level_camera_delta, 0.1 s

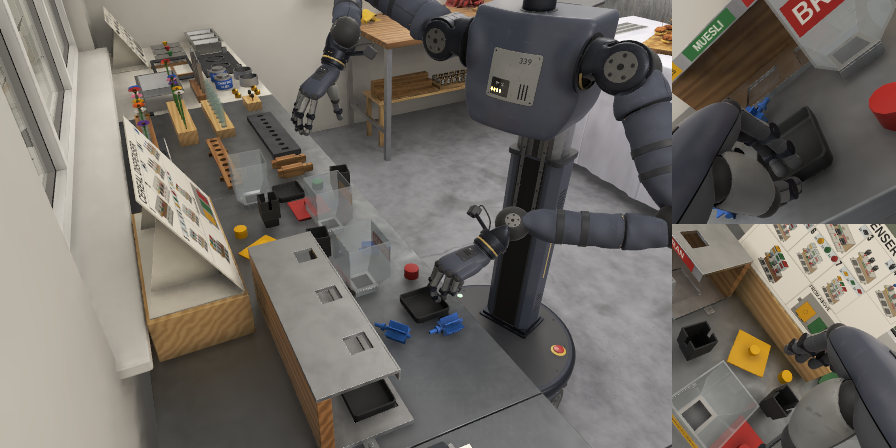R -57 514 1214, 0 100 0, -73 0 -69, 96, tips 15 -12 123, 21 106 124, 4 106 125, -13 107 122, -28 104 102. L 198 795 878, -28 95 -11, 88 30 36, 5, tips 15 -37 125, 24 -57 126, 7 -57 125, -10 -40 66, -21 -40 59. Base. Camera 819, -3 56 83, 100 5 0

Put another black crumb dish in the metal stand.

R500500500 L500503500500500500495t500495500i500506500m500504500l500500499
